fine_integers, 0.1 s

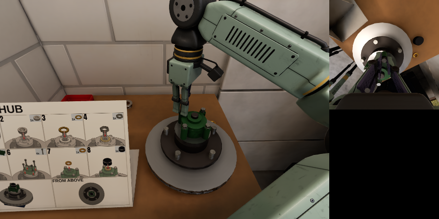R 590 -24 208, 0 0 -100, 88 -48 0, 12. Base. Camera 241 6 490, 76 5 -64, 7 -100 0
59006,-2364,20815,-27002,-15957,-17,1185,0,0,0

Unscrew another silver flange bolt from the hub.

59005,-2361,20814,-29985,-9221,-34,2685,-5,-3,-1
